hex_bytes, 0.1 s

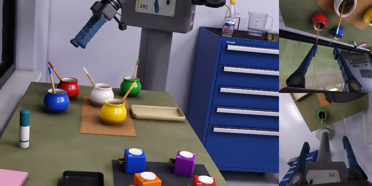R 13 119 1649, 0 100 1, -99 0 11, 124. L -183 241 1414, -53 76 -38, 43 -14 -89, 60. Camera 452, 3 27 96, 99 -11 0

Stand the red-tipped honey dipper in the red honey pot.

8008008008008008000008008057FB800800800842
